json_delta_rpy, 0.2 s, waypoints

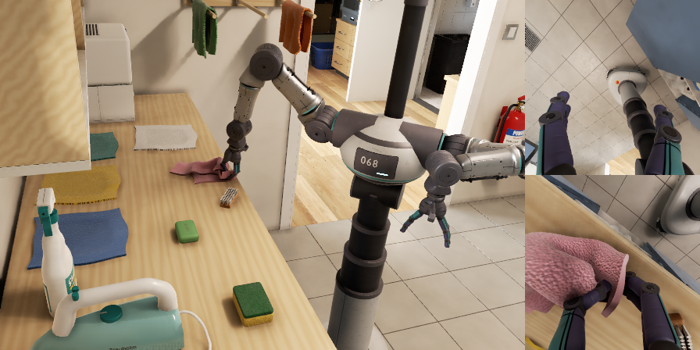R 92 -451 22, -1 -20 -98, 10 98 -20, 0, tips 0 -4 94, 8 4 95, -8 6 95. L 276 170 130, 0 0 -100, 0 -100 0, 83, tips 0 50 96, 8 -49 97, -8 -49 97. Camera 1260 206 740, -80 -37 -47, -45 89 6

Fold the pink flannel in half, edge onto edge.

{"right": {"position": {"x": 12.5, "y": -34.0, "z": 60.8}, "rotation": {"roll": -0.4, "pitch": -2.2, "yaw": -3.6}, "thumb": {"thumb_x": 0.0, "thumb_y": 17.5, "thumb_z": -11.5}, "index": {"index_x": 0.0, "index_y": -14.5, "index_z": -7.6}, "middle": {"middle_x": 0.0, "middle_y": -14.0, "middle_z": -7.0}}}
